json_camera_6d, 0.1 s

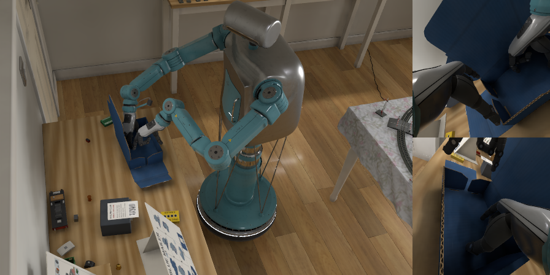R -327 14 1973, 14 73 67, -28 67 -69, 47, tips 16 3 124, 16 87 125, 6 44 72. L -249 32 1825, -9 74 67, 92 -19 33, 72, tips 15 12 123, 15 -106 123, 6 -44 74. Base. Camera 1453, 7 -70 -71
{"right": {"position": [-0.327, 0.014, 1.973], "rotation": [0.951, 0.088, -0.296, -0.276, 0.674, -0.685], "gripper": 0.047, "thumb": [0.016, 0.003, 0.124], "index": [0.016, 0.087, 0.125], "middle": [0.006, 0.044, 0.072]}, "left": {"position": [-0.249, 0.032, 1.825], "rotation": [-0.372, -0.649, 0.664, 0.924, -0.192, 0.330], "gripper": 0.072, "thumb": [0.015, 0.012, 0.123], "index": [0.015, -0.106, 0.123], "middle": [0.006, -0.044, 0.074]}, "base": [0.000, 0.000, 0.000]}

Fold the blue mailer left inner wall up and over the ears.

{"right": {"position": [-0.325, 0.026, 1.991], "rotation": [0.950, 0.081, -0.300, -0.275, 0.672, -0.688], "gripper": 0.043, "thumb": [0.015, 0.008, 0.125], "index": [0.015, 0.088, 0.125], "middle": [0.006, 0.044, 0.072]}, "left": {"position": [-0.233, 0.037, 1.836], "rotation": [-0.393, -0.636, 0.664, 0.915, -0.200, 0.350], "gripper": 0.072, "thumb": [0.016, 0.013, 0.123], "index": [0.016, -0.106, 0.124], "middle": [0.006, -0.044, 0.074]}, "base": [0.000, 0.000, 0.000]}
